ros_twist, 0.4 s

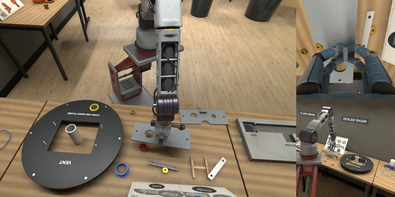R 689 -239 118, 1 1 -100, 76 -66 0, 5, tips 19 -10 146, 18 10 146, -18 10 146, -18 -11 146. Base. Camera 968 -509 836, -55 36 -75, 52 85 3

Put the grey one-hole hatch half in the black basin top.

twist: {linear: {x: -0.093, y: -0.237, z: 0.058}, angular: {x: 0.00, y: 0.01, z: -0.05}}
gripper: {position: 0.000}
thumb: {thumb_x: 0.000, thumb_y: 0.000, thumb_z: 0.000}
index: {index_x: 0.000, index_y: 0.000, index_z: 0.000}
middle: {middle_x: 0.000, middle_y: 0.000, middle_z: 0.000}
ring: {ring_x: 0.000, ring_y: 0.000, ring_z: 0.000}
cmd_vel: {linear: {x: 0.000, y: 0.000}, angular: {z: 0.000}}
